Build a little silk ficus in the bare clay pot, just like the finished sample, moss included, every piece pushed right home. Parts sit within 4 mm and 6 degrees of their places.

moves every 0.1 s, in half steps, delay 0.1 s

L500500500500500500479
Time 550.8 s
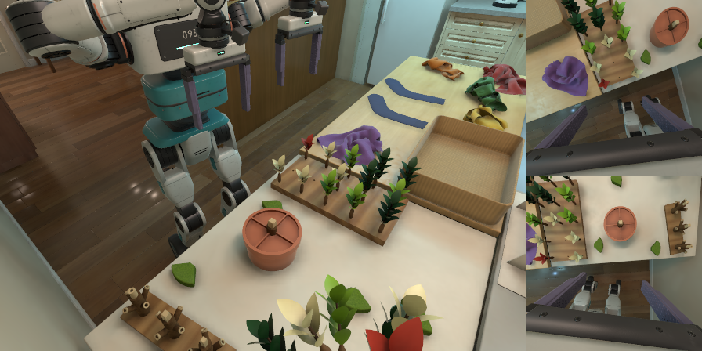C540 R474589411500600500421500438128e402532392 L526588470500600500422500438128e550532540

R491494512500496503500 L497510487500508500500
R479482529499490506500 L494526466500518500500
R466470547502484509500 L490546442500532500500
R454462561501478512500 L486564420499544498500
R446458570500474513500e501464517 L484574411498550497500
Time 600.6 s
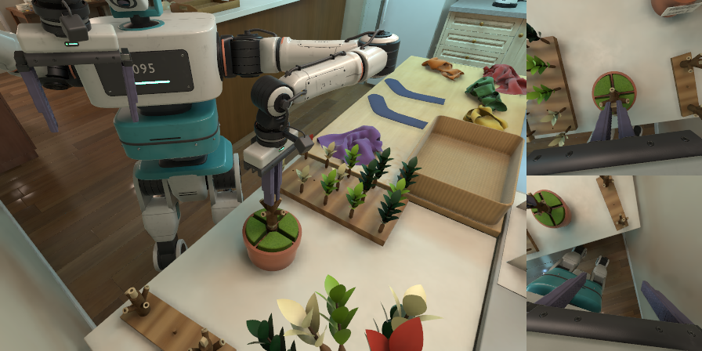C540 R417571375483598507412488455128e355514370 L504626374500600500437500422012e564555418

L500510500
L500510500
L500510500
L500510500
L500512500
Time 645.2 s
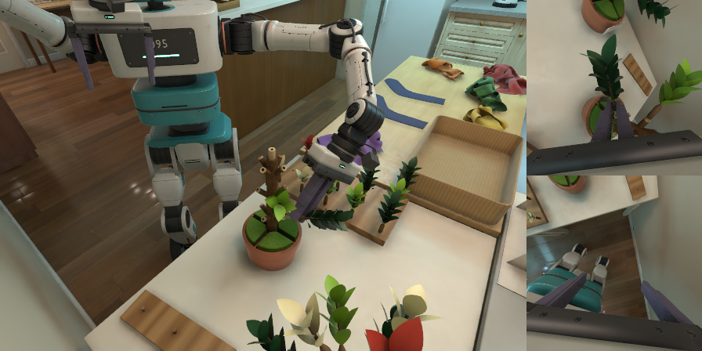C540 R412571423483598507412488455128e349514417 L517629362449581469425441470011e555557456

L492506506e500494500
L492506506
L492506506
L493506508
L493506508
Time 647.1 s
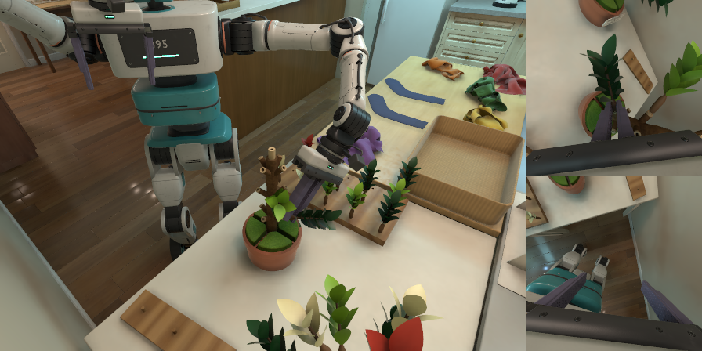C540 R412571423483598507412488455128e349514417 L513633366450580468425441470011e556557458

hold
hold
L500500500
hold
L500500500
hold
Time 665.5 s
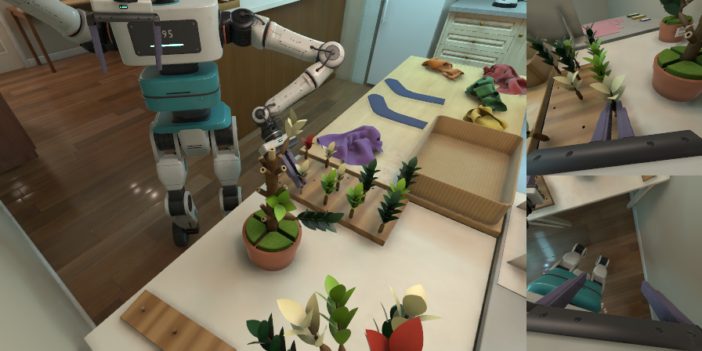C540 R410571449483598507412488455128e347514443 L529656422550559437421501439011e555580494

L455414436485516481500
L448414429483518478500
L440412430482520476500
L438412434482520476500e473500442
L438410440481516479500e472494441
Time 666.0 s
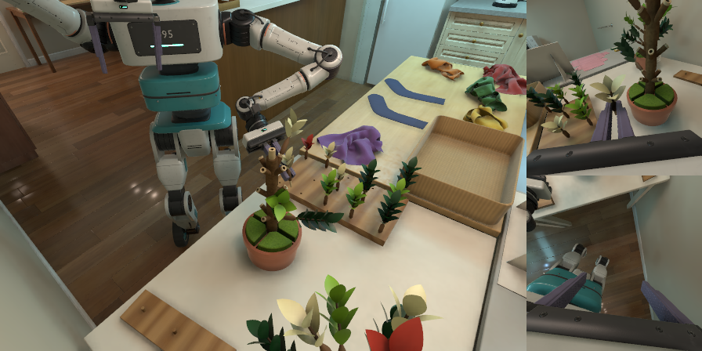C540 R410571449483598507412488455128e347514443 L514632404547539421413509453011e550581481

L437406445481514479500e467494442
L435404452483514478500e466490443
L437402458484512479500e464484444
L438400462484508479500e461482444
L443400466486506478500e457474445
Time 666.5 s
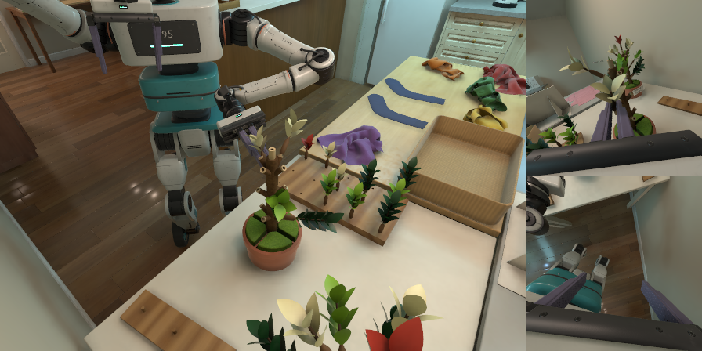C540 R410571449483598507412488455128e347514443 L497605391543517411410520460011e540577465

L459408466488500479500
L474422467492496481500
L492448471495496484500
L506470475497496487500
L509486483
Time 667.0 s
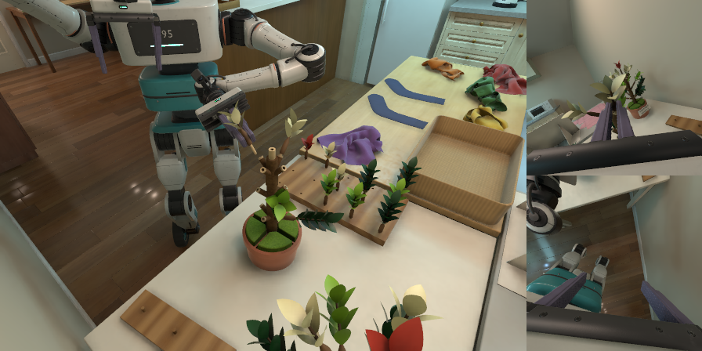C540 R410571449483598507412488455128e347514443 L492587383547504412416532457011e532571456

L505494491500498497500
hold
hold
hold
L500502500498502501500
L501506502496504501500
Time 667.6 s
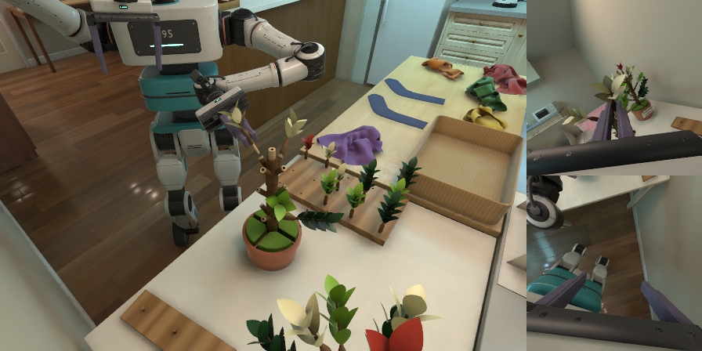C540 R410571449483598507412488455128e347514443 L492587382548503412417533456011e533571456

L503510500
L506508498
L506508495e504496502
L506510495
L506510495
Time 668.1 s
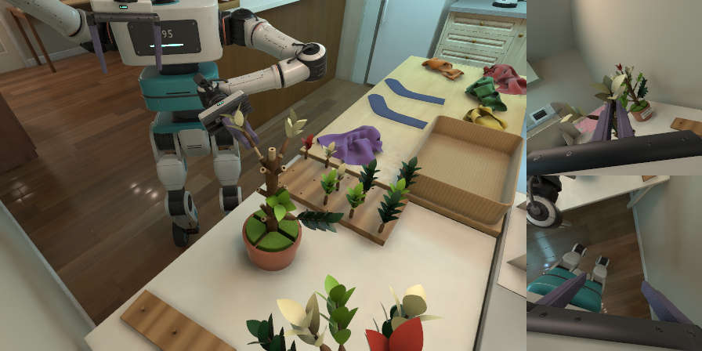C540 R410571449483598507412488455128e347514443 L493589381546502411416532457011e534572458

L506508495
L506508495
L506508495
L505508496
L505508496
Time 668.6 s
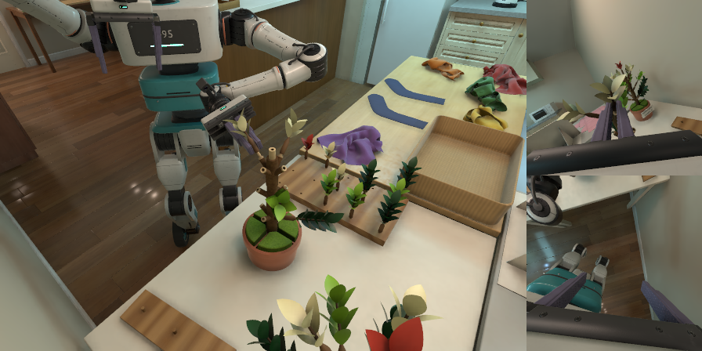C540 R410571449483598507412488455128e347514443 L495591380546502411416532457011e534572458

L506510495
L506510495
L505506496
hold
hold
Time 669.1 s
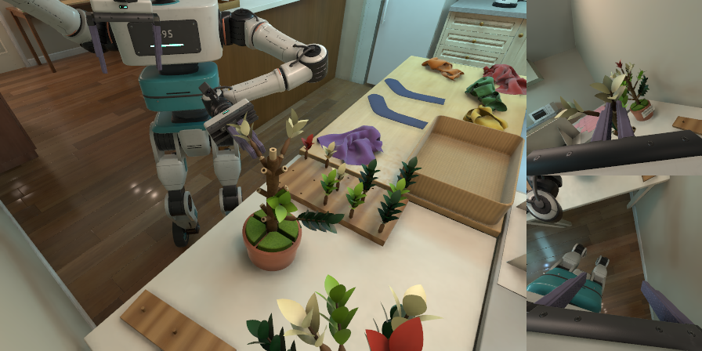C540 R410571449483598507412488455128e347514443 L496593379546501411416532456011e535573459

L500504500501500502514
hold
hold
hold
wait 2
L500500500
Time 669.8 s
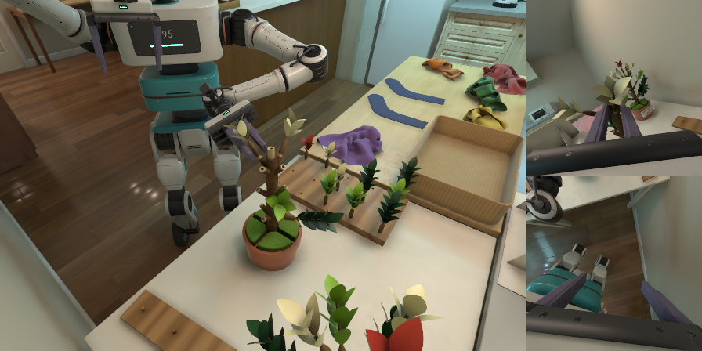C540 R410571449483598507412488455128e347514443 L496593379546502411416532457025e535573459

hold
hold
L491500515
L486502531
L492520545504498505500e498510501
L505544552506496511500e505518509
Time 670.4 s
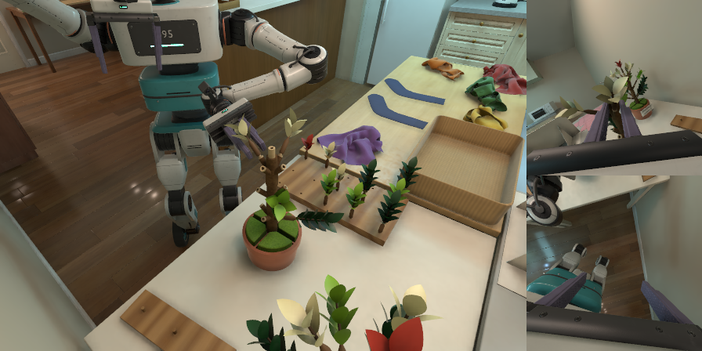C540 R410571449483598507412488455128e347514443 L495594383546502411416532457025e535575459

L528572552508492517500e516530523
L548592546512488521507e525534536
L557600544512484526500e522534538
L558600546512480526500e519534538
L558600549513478523500e521532540
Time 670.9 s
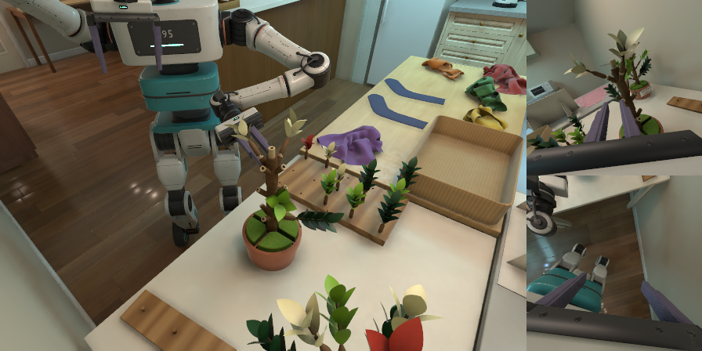C540 R410571449483598507412488455128e347514443 L505616397553520418416520450032e540583468

L558598549512478521500e521526540
L558600549510480523500e520522542
L559598550511478524500e522516544
L562596551511478524500e522510544
L564590546510478523500
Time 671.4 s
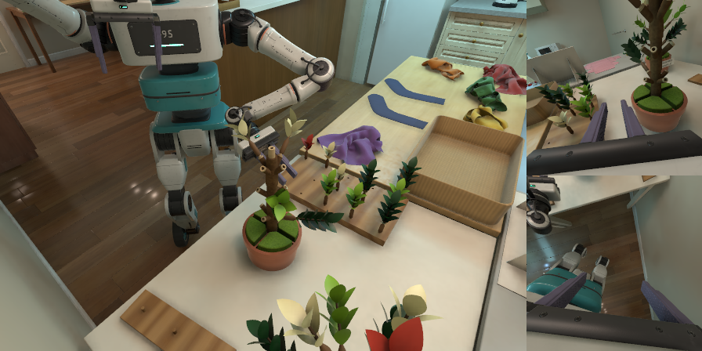C540 R410571449483598507412488455128e347514443 L521643410562540433424508435032e546589480

L566572532508480519500
L566552520504482515500
L555532508503486510500
L541516501502490506500
L527506499501494504500
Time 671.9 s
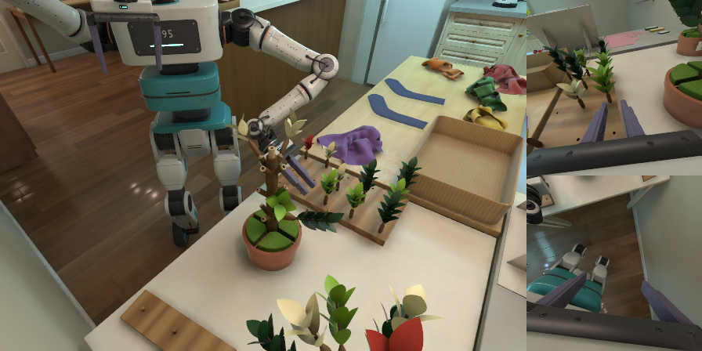C540 R410571449483598507412488455128e347514443 L538659416566552445435501424032e550588488

L516502498500498503500
L507500499
hold
hold
L507508492500498500500
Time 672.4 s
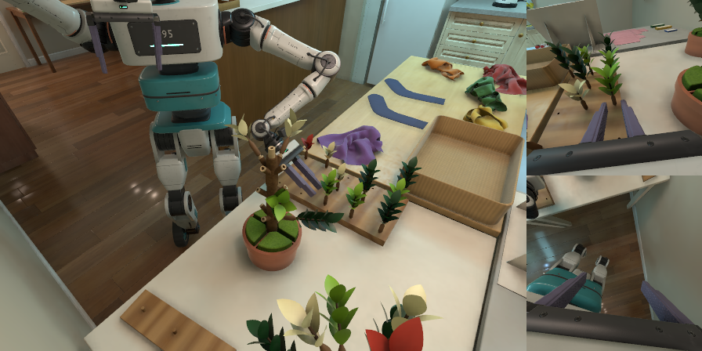C540 R410571449483598507412488455128e347514443 L541659416566553447437500422032e551587489

L516516485
L522520480
L524520479e498496491
L521518484
L516512488
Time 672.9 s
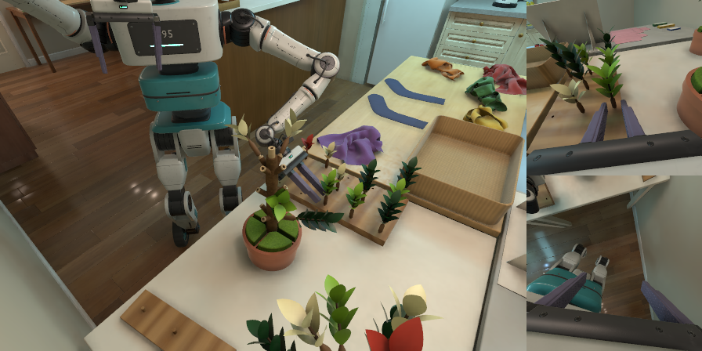C540 R410571449483598507412488455128e347514443 L546663411567553447438500422032e550587487

L509508493
L506506495
hold
hold
L500500500500500500468
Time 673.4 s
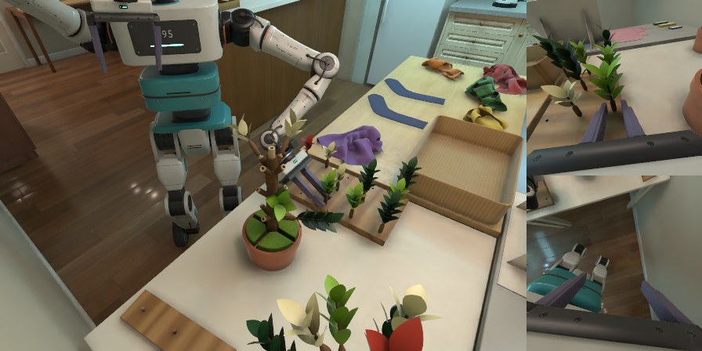C540 R410571449483598507412488455128e347514443 L548665410566553447437500422032e550588487

hold
hold
hold
hold
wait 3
L499490498
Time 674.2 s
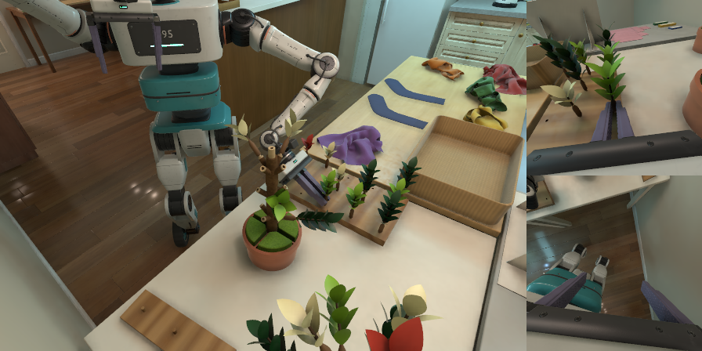C540 R410571449483598507412488455128e347514443 L548665410566553447438500422011e550588487

L499480498
L500470500
L496460498497502500500
L476436486486508495500
L453412476477516490500
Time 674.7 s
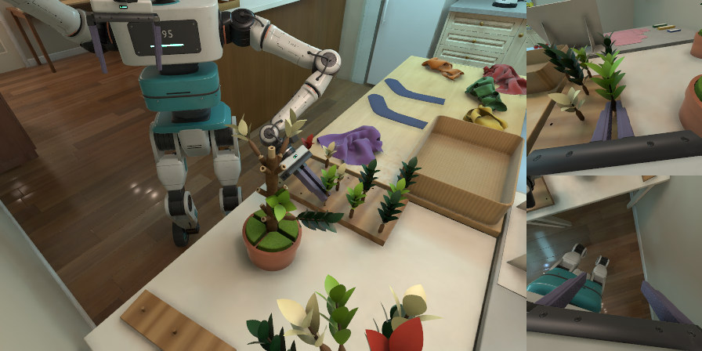C540 R410571449483598507412488455128e347514443 L547657409566552445436499423011e552585489

L435400469466522486500e498496494
L425396465458524482500e493504485
L417398465454526483500e488510479
L413400469452528481500
L410400469450528481500
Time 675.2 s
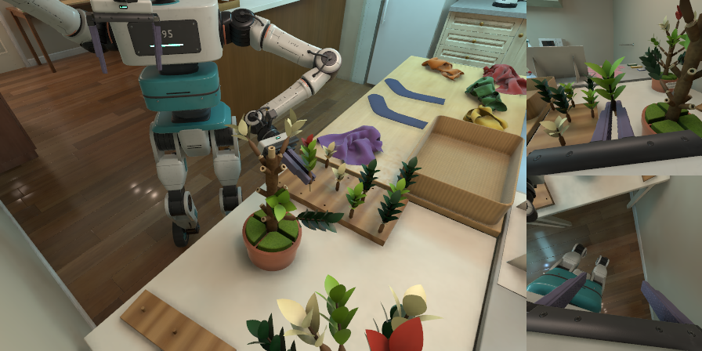C540 R410571449483598507412488455128e347514443 L528630401556519419420485441011e550586485

L407404468451528482500
L414420468458526485500e475514464
L428440470466522486500e476508463
L449462471476516488500
L467480477485510494500
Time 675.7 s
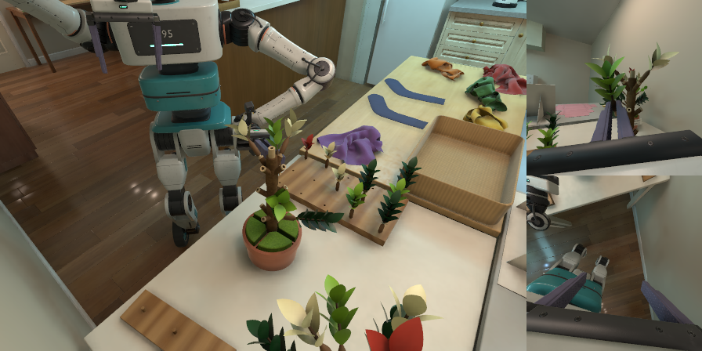C540 R410571449483598507412488455128e347514443 L506609393536479409407480468011e544589477

L482490486493506498500
L491496495496504498500
hold
hold
hold
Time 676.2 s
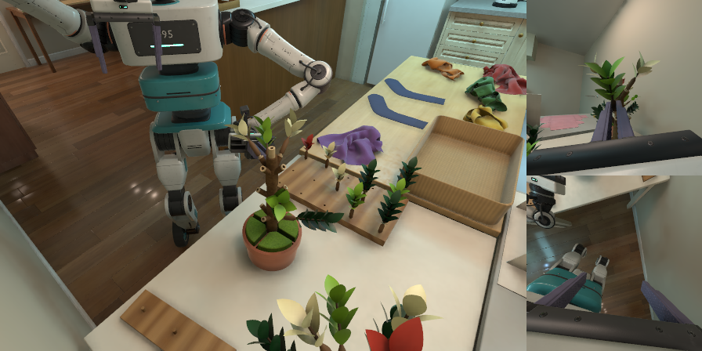C540 R410571449483598507412488455128e347514443 L502607390531473409406480473011e543590475

L500500497503498500500
L501500494506498501500
L501502492506500501500
L501504492
L503506490
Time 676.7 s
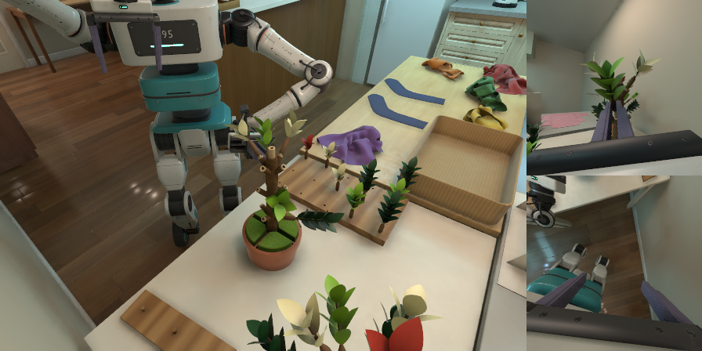C540 R410571449483598507412488455128e347514443 L502607389532476408406481472011e543590475

L501508492
L501508492
L501508492
L501508492
L501508492
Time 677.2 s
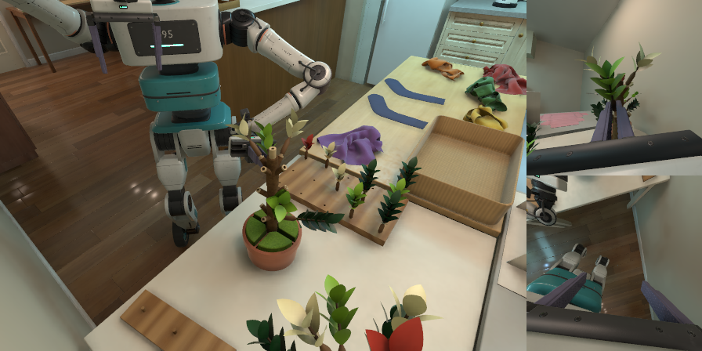C540 R410571449483598507412488455128e347514443 L503609386532476408406481472011e542591474

L501508492
L499508493
L501508492
L501508492
L501508492
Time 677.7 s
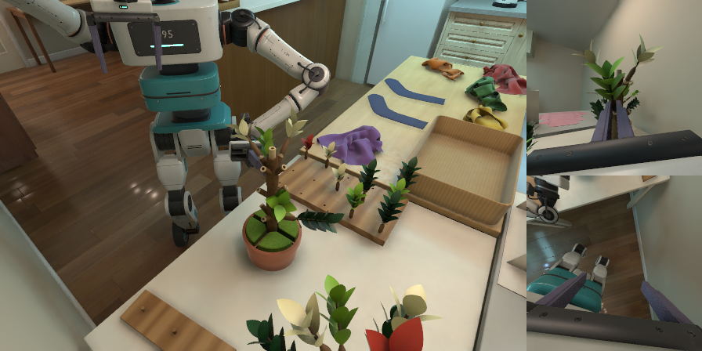C540 R410571449483598507412488455128e347514443 L503612384532476408406481472011e541592474

L499506493
L499504496503500500500
hold
hold
L502504499502500499514
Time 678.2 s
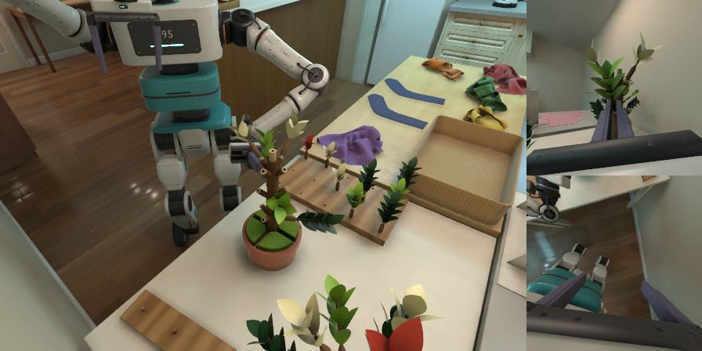C540 R410571449483598507412488455128e347514443 L503612383532476408406481472011e541592473

hold
hold
hold
hold
hold
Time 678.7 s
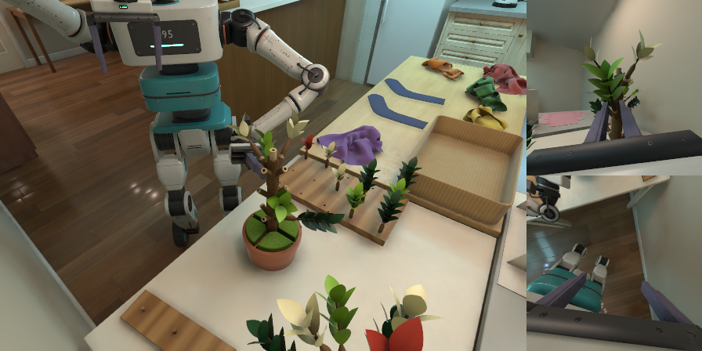C540 R410571449483598507412488455128e347514443 L503612383532476408406482472025e541592473

hold
hold
hold
hold
hold
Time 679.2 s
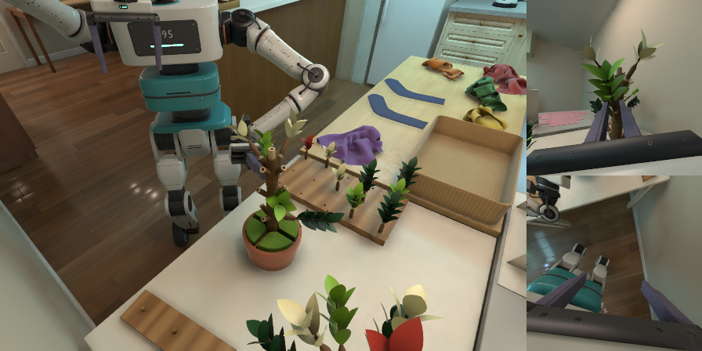C540 R410571449483598507412488455128e347514443 L503612383532476408406482472025e541592473

hold
hold
L492506519e495502496
L489514539501498502500
L503540556511494507500
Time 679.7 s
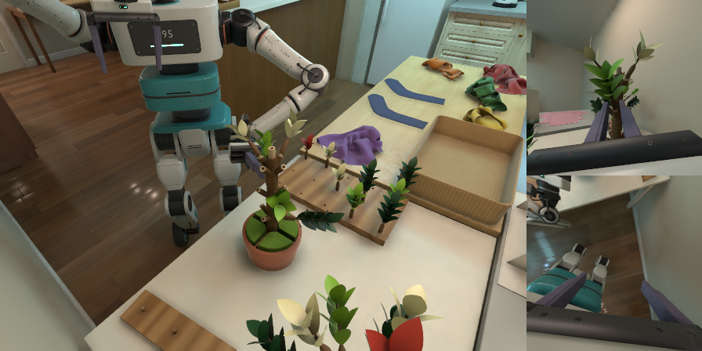C540 R410571449483598507412488455128e347514443 L502614387533477408406481471025e540592473

L522568564521488511500
L548582564531482517500e519508534
L569584560535478519507e527494538
L578582558536476520500e529488541
L579578560538474519500e529484541
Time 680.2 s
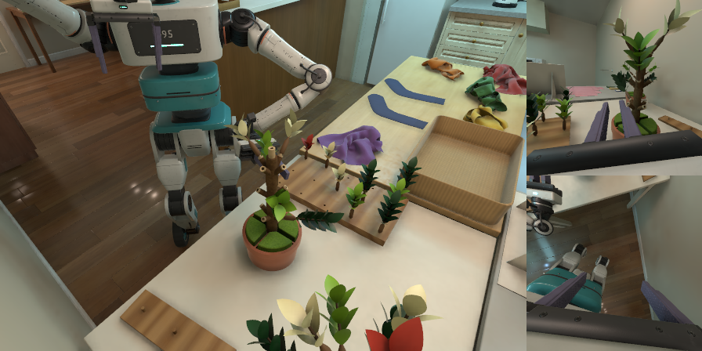C540 R410571449483598507412488455128e347514443 L516635404549508413416479451028e546593483

L579578563538472519500e524484537
L580578567538468519500e521484534
L581574571536466517500e518484529
L581564571534464514500e517482525
L578548561530466509500
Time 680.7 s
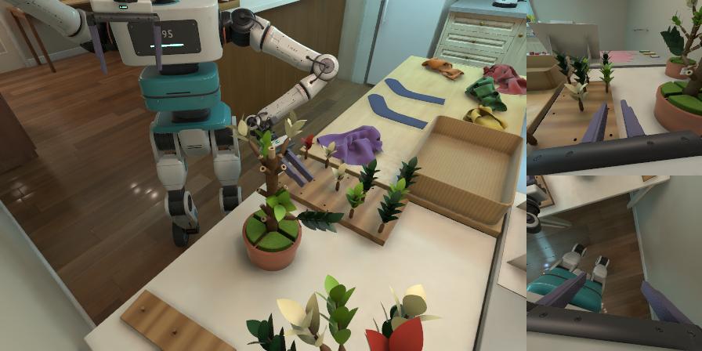C540 R410571449483598507412488455128e347514443 L538655422567543440438488423032e552589492

L571532549525470506500
L557518534518478504500
L544508521511484501500
L529502511507490499500
L516500505
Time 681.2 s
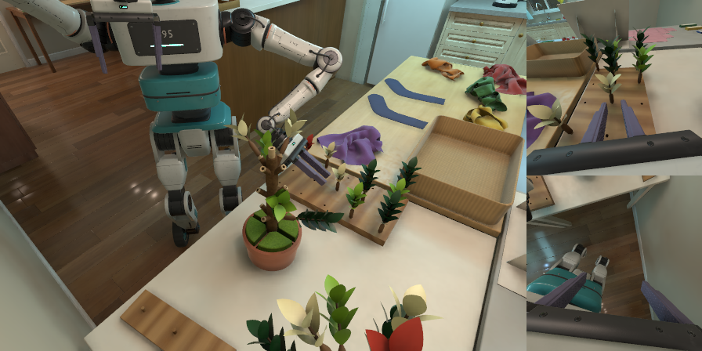C540 R410571449483598507412488455128e347514443 L552660431575553461454499411032e554586496

L507500502500498500500
hold
hold
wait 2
L511506494502500499500
L523514487
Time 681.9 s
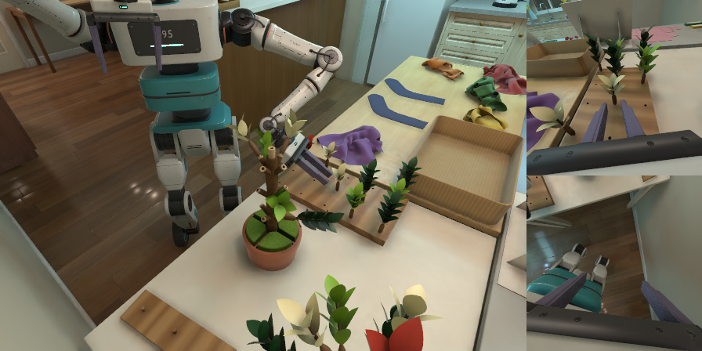C540 R410571449483598507412488455128e347514443 L553660431575553461455499411032e554586496

L528518484
L527518486
L524516489
L521512491
L512508493
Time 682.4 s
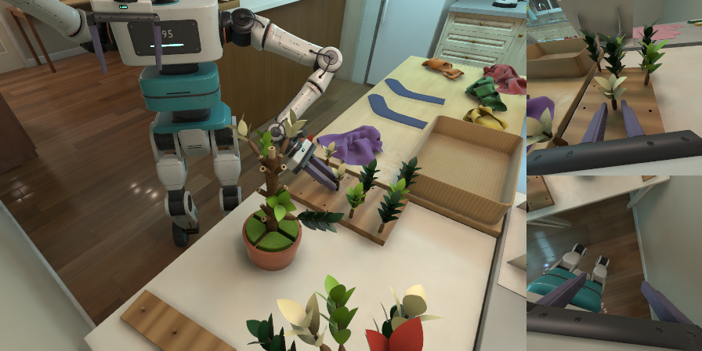C540 R410571449483598507412488455128e347514443 L560664427576553462455500411032e554586496

L506506495
hold
hold
L500500500500500500468
hold
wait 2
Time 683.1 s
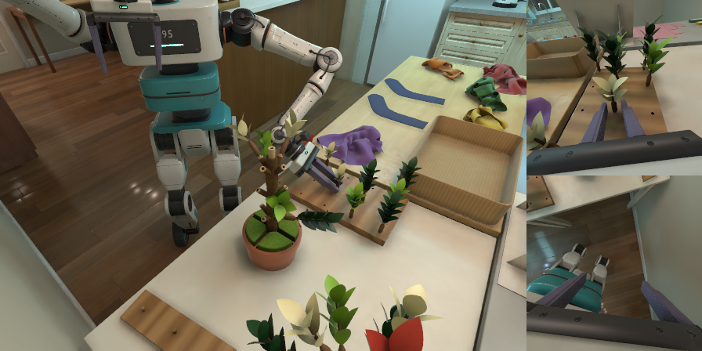C540 R410571449483598507412488455128e347514443 L562665426576553462455500411032e554586496

hold
hold
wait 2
L500490500
L500480500
L500470500e507480502
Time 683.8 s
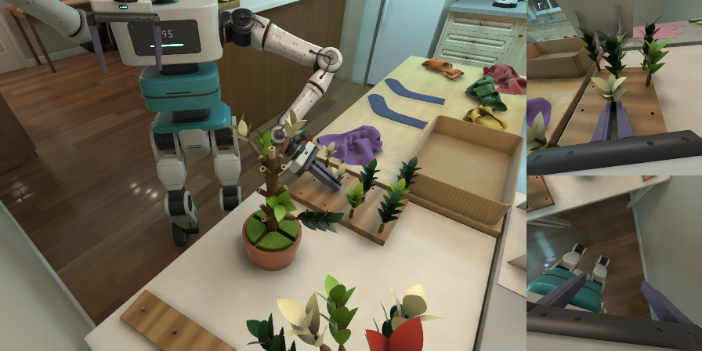C540 R410571449483598507412488455128e347514443 L562664426576553462455500411011e554585496

L495460496
L478442474502504509500
L458428449506510521500
L446426428508512527500
L446434415508514529500
